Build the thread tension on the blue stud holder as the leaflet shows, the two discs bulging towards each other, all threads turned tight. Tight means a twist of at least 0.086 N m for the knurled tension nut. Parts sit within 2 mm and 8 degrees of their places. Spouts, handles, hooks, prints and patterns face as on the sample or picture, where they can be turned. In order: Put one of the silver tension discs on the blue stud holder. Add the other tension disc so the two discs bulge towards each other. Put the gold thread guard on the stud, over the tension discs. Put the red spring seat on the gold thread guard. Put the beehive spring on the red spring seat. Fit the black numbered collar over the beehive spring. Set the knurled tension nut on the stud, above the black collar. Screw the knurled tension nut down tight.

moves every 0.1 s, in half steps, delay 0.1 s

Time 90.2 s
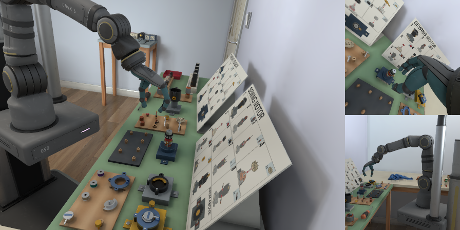C527 R489568395500600499596500474036t512515604i520564605m505564605e394505427

R458478515501470501500
R476488508
hold
R494498500
R499498499500498500500
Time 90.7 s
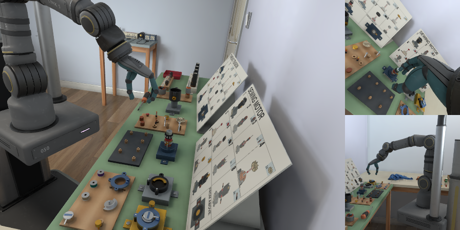C527 R482565398500600500599500489036t512515604i520564605m505564605e387504431

hold
hold
hold
hold
hold
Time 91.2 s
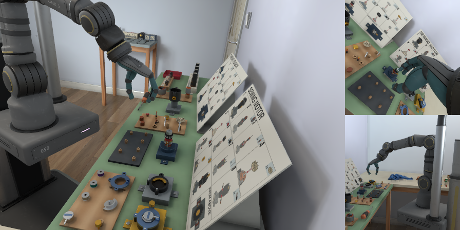C527 R482565398500600500599500489036t512515604i520564605m505564605e387504432

hold
hold
hold
hold
hold
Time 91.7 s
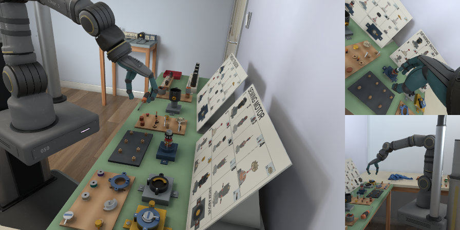C527 R482565398500600500599500489036t512515604i520564605m505564605e387504432

done
